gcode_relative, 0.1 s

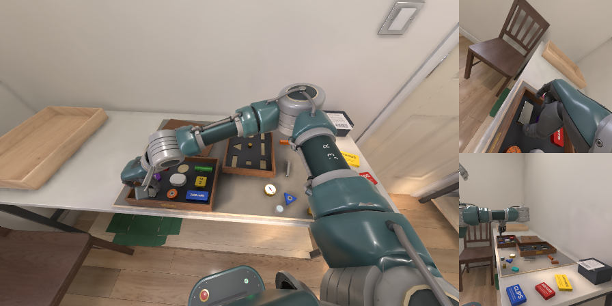R 429 184 64, 5 11 -99, 34 93 12, 42, tips 15 8 124, 15 85 126, 6 44 74, -10 40 66, -21 39 59. Base. Head -14 49. Camera 129 -21 508, 63 -16 -76, -25 -97 0

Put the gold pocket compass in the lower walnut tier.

G91 G1 X-0.2 Y-0.9 Z4.1
